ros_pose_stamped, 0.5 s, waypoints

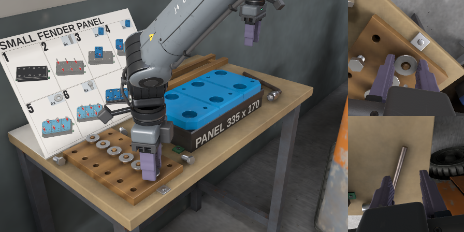R 289 -262 112, 0 0 -100, 17 -99 0, 40. L 120 385 22, 0 -1 -100, -50 87 -1, 33. Base. Camera -362 831 511, 60 -64 -48, -74 -68 -1
right_pose: {position: {x: 0.2890, y: -0.2615, z: 0.1123}, orientation: {x: -0.996, y: -0.086, z: -0.001, w: 0.000}}
right_gripper: {position: 0.0398}
left_pose: {position: {x: 0.1202, y: 0.3854, z: 0.0222}, orientation: {x: 0.260, y: -0.966, z: 0.003, w: 0.000}}
left_gripper: {position: 0.0331}
base: {forward: 0.0000, left: 0.0000, turn_left: 0.000}

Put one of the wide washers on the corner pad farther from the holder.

left_pose: {position: {x: 0.1212, y: 0.3748, z: 0.0717}, orientation: {x: 0.268, y: -0.963, z: 0.003, w: 0.000}}
left_gripper: {position: 0.0306}
base: {forward: 0.0000, left: 0.0001, turn_left: 0.000}
